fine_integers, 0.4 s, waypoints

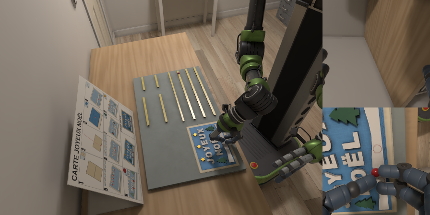R 505 158 37, 5 -3 -100, -93 36 -6, 0, tips 0 -9 129, 12 11 132, -12 6 129. L 492 371 143, 94 -5 -34, -34 2 -94, 126, tips 0 75 145, 12 -74 147, -12 -74 147. Base. Camera 869 469 776, -25 -61 -76, -88 47 -9
50548,15758,3656,-17651,25670,-794,15,0,-862,12911,1151,1087,13169,-1152,638,12948,49208,37098,14347,-14338,15055,-10553,12610,0,7509,14541,1151,-7406,14654,-1152,-7406,14654,0,0,0

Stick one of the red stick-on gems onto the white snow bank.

50826,18138,3080,-17630,25634,-741,58,0,-655,12771,1152,628,12920,-1151,616,12962,49210,37063,14358,-14333,15061,-10556,12610,0,7496,14548,1152,-7410,14652,-1152,-7410,14652,10,8,3
